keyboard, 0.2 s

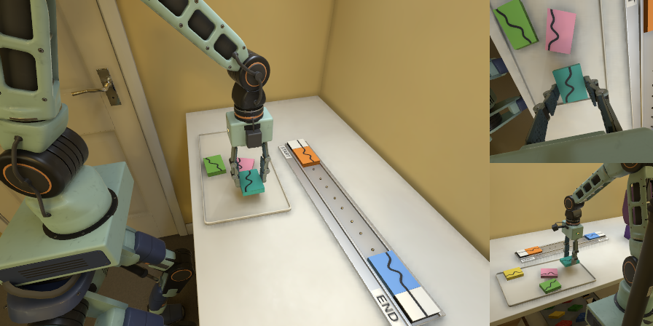R -3 451 488, -1 100 -1, 97 1 23, 57. Base. Camera 526, -2 64 77, 100 4 0

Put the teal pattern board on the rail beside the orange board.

> d51 w18 q1 x10
